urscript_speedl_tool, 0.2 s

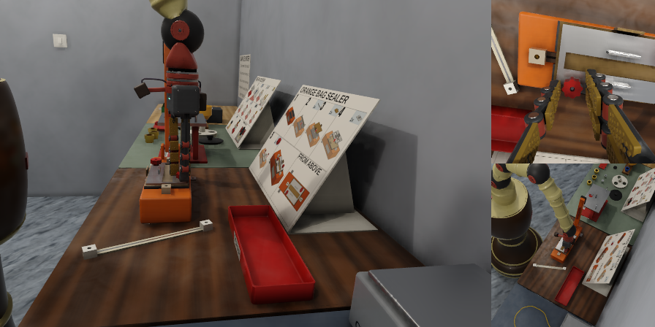R -126 222 700, -1 100 0, -36 0 93, 33. Base. Camera 312, 1 28 96, 100 -5 0

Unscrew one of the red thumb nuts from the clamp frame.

speedl(in_tool([0.000, 0.000, 0.000, 0.00, 0.00, 0.00]), a=5)
rq_move(220)
set_base([0.000, 0.000, 0.00])
